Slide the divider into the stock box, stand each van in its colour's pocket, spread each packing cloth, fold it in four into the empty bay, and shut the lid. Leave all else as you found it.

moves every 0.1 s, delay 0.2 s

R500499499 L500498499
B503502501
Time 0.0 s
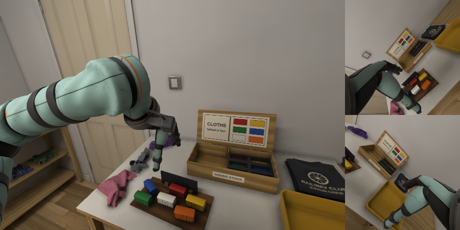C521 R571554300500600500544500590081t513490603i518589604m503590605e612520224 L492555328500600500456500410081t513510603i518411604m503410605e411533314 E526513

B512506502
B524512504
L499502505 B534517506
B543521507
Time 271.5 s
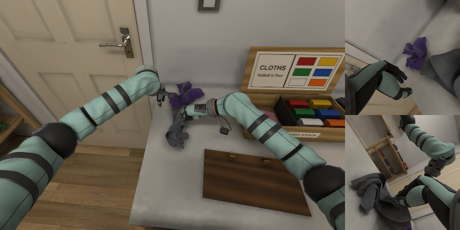C547 R510620355467589531407463507000t513535605i519540605m504537605e585594280 L485618378500600500485500401022t512478604i518444606m503443606e428581302 E505538

R503495498
hold
hold
hold
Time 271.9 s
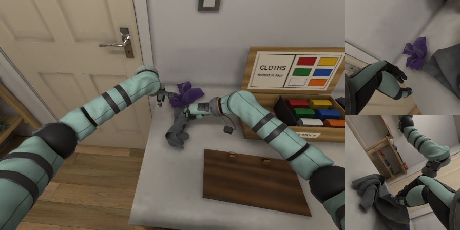C547 R512618354467589531407463507000t513535605i519540605m504537605e587593280 L485618378500600500485500401022t512478604i518444606m503443606e428581302 E505538

R500493498499501500500 L497495496500501500500t500505500i500495500m500495500
R499486497497502499500 L494492493500504500500t500507500i500493500m500494500
R499478496495503499500 L491489490500507500500
R498472495493504499500 L488486488500508500500
R498469495492504498500 L487485486500509499500
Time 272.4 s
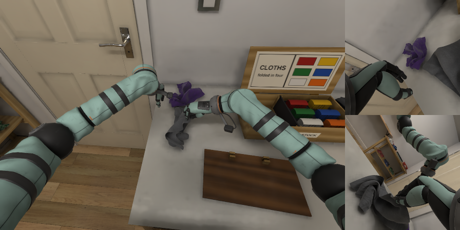C547 R512615354468590528407464511000t513535605i519540605m504537605e589590281 L483616376500600500481500402031t512482604i518439606m503439606e423580301 E505538

R498467495492504498500e505473511 L487484484500510499500
R499467494492505498500 L488485483501511499500
R499467493492505499500 L490487482502512498500
R499467492493505499500 L492489482503512497500
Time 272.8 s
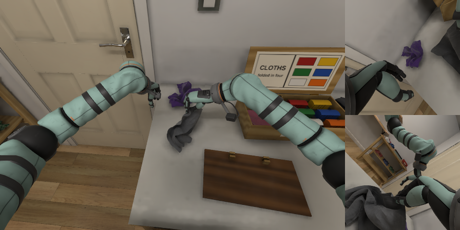C547 R511603352471594521407467519000t513535605i519540605m504537605e591581285 L478611371501600501469501405035t512485604i518437606m503437606e416580299 E505538

R500467492495505499500 L492489482504511497500
R501468490496505499500 L494491482504511497500
R502468488496506499500 L495492482503511497500
R503469487497507500500 L496493482503511496500
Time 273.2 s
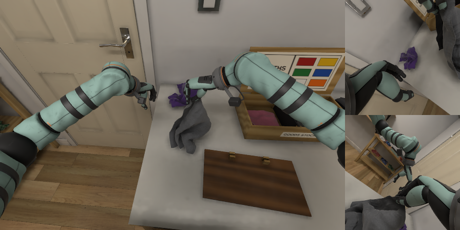C547 R511589349475596513409472530000t513535605i519540605m504537605e594571288 L474606363505600505452507412035t512485604i518437606m503437606e405580294 E505538

R503470486498507500500 L497493482504511496500
R504470486499507500500 L497494482505511496500
R504470485500507500500 L497495482505511496500
R504470484500507500500 L497494482504510496500
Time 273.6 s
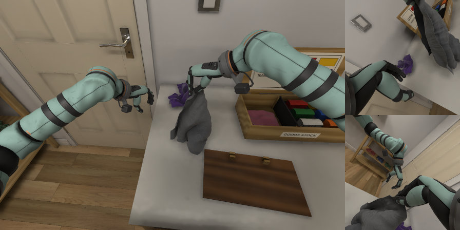C547 R513576344477597511412474541000t513536605i519540605m504537605e598561287 L472603356511599510439515423035t512485604i518437606m503437606e398581288 E505538

R505470485500507500500 L497494482504510495500
R505472486500507500500 L497495483504510496500
R504474486500507500500 L497495485504510497500
R503477488500506500500 L498496487503508497500
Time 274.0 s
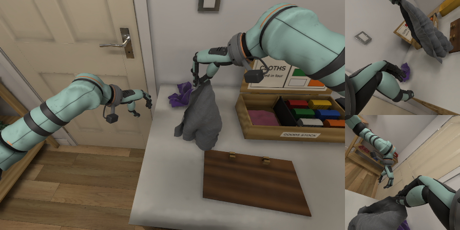C547 R515563338478597514417474550000t513536605i519540605m504537605e603552285 L471601349520597515428525435035t512485604i518437606m503437606e391583282 E505538

R503481490499505500500 L498496488503507497500
R503484492499504500500 L498497490502506497500
R502487493500503500500 L499497493501504498500
R501491495 L500497495501503499500
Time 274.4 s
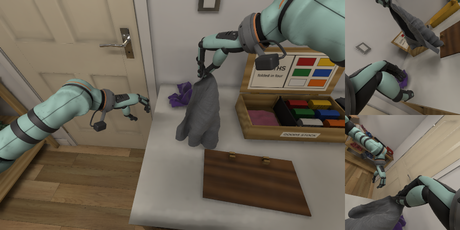C547 R516552333480597516423474559000t513535605i519540605m504537605e605542283 L470600342527595518421532447035t512485604i518437606m503437606e386584276 E505538

R501494497 L500498496
R501497498
R501498498500501500500
hold
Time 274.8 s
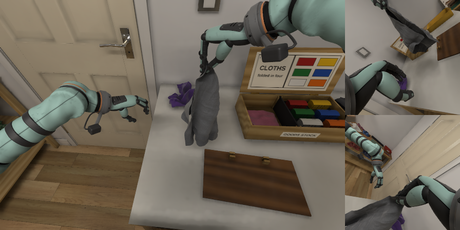C547 R517550331480597516424474560000t513535605i519540605m504537605e606540282 L470599341529594518420534451035t512485604i518437606m503437606e386584275 E505538

hold
hold
hold
hold
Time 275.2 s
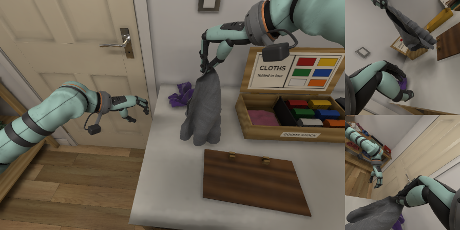C547 R517549331480597516425474561000t513535605i519540605m504537605e606540282 L470599341529594518420534450035t512485604i518437606m503437606e386584275 E505538

R501499499
hold
hold
R500499498
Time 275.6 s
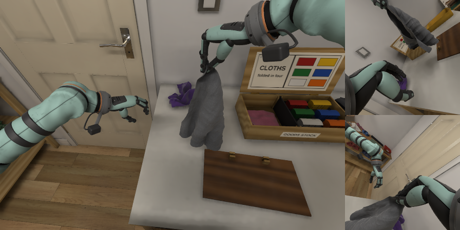C547 R517549331480597516425474561000t513535605i519540605m504537605e606540282 L470599341529594518420534450035t512485604i518437606m503437606e386584275 E505538

hold
hold
hold
hold
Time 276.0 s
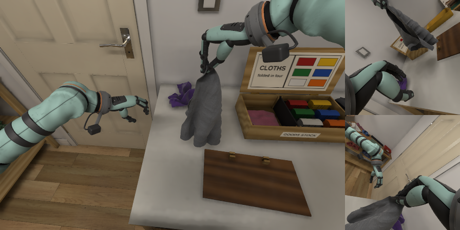C547 R517550331480597516425474561000t513535605i519540605m504537605e606540282 L470599341529594518420534450035t512485604i518437606m503437606e386584275 E505538

hold
hold
hold
hold
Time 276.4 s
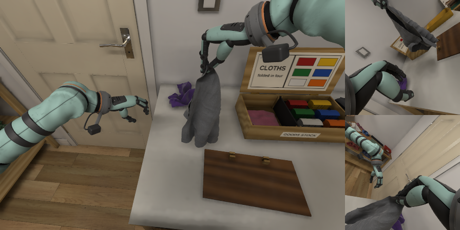C547 R517550331480597516425474561000t513535605i519540605m504537605e606540282 L470599341529594518420534450035t512485604i518437606m503437606e386584275 E505538

hold
hold
hold
hold
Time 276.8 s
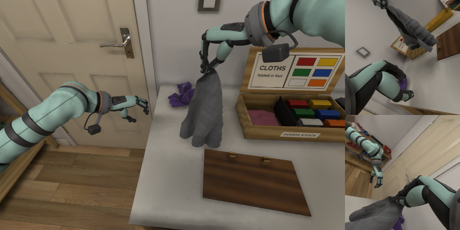C547 R517550331480597516425474561000t513535605i519540605m504537605e606540282 L470599341529594518420534450035t512485604i518437606m503437606e386584275 E505538

hold
hold
hold
hold
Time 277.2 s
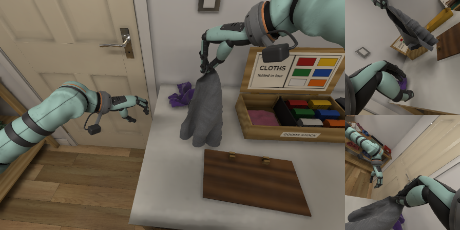C547 R517550331480597516425474561000t513535605i519540605m504537605e606540282 L470599341529594518420534450035t512485604i518437606m503437606e386584275 E505538

hold
hold
hold
hold
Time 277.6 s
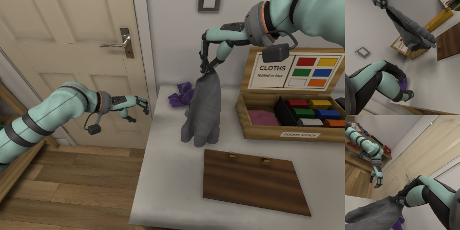C547 R517550331480597516425474561000t513535605i519540605m504537605e606540282 L470599341529594518420534450035t512485604i518437606m503437606e386584275 E505538

hold
hold
hold
hold
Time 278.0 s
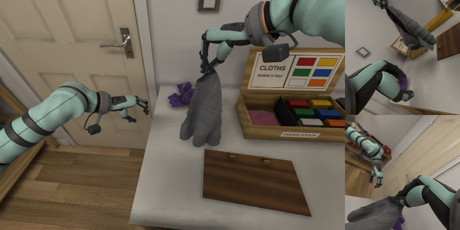C547 R517550331480597516425474561000t513535605i519540605m504537605e606540282 L470599341529594518420534450035t512485604i518437606m503437606e386584275 E505538

hold
hold
hold
hold
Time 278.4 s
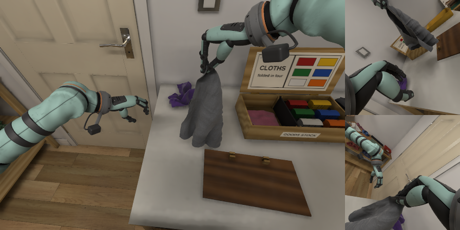C547 R517550331480597516425474561000t513535605i519540605m504537605e606540282 L470599341529594518420534450035t512485604i518437606m503437606e386584275 E505538

hold
hold
hold
hold
